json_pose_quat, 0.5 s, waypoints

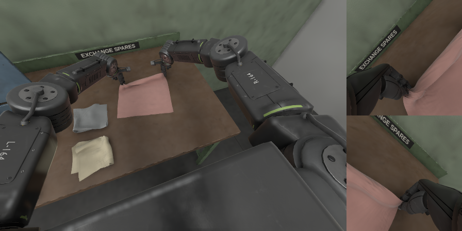R 706 -182 24, -11 1 -99, 99 -9 -11, 0, tips 12 36 104, 20 39 104, 5 42 107, -9 36 47, -18 35 42. L 709 59 28, -11 1 -99, -99 8 11, 0, tips 10 -38 103, 20 -40 105, 5 -43 106, -9 -36 47, -18 -35 43. Base. Head -20 58. Camera 120 -24 545, 49 -18 -85, -34 -94 0
{"right": {"position": [0.706, -0.182, 0.024], "rotation": [0.041, -0.737, -0.674, 0.036], "gripper": 0.000, "thumb": [0.012, 0.036, 0.104], "index": [0.020, 0.039, 0.104], "middle": [0.005, 0.042, 0.107], "ring": [-0.009, 0.036, 0.047], "little": [-0.018, 0.035, 0.042]}, "left": {"position": [0.709, 0.059, 0.028], "rotation": [0.034, 0.676, -0.735, -0.041], "gripper": 0.000, "thumb": [0.010, -0.038, 0.103], "index": [0.020, -0.040, 0.105], "middle": [0.005, -0.043, 0.106], "ring": [-0.009, -0.036, 0.047], "little": [-0.018, -0.035, 0.043]}, "base": [0.000, 0.000, 0.000], "head": [-0.346, 1.013]}

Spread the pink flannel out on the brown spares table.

{"right": {"position": [0.707, -0.183, 0.023], "rotation": [0.040, -0.738, -0.673, 0.035], "thumb": [0.018, 0.071, 0.082], "index": [0.013, 0.023, 0.096], "middle": [0.002, 0.023, 0.093], "ring": [-0.009, 0.036, 0.046], "little": [-0.018, 0.035, 0.043]}, "left": {"position": [0.709, 0.059, 0.027], "rotation": [0.033, 0.676, -0.735, -0.041], "thumb": [0.017, -0.070, 0.083], "index": [0.014, -0.023, 0.095], "middle": [0.003, -0.024, 0.094], "ring": [-0.009, -0.037, 0.047]}}
